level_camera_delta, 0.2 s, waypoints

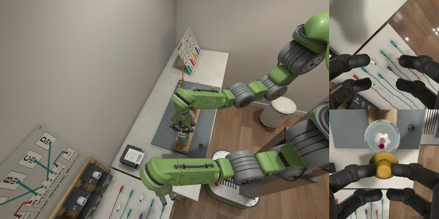R 35 712 380, 1 100 0, 95 -1 -31, 15, tips 19 -15 131, 18 15 130, -18 10 128, -18 -10 128. L -65 718 106, 0 100 0, 42 0 -91, 35, tips 18 25 130, 18 -25 130, -18 -25 130, -18 25 130. Base. Camera 1022, -7 81 58, 100 8 0

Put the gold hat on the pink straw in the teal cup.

R497499503500500501486t500503498i500494497m500500500r500500500 L500500500500500500501i500500500m500500500r500500500 B500500500
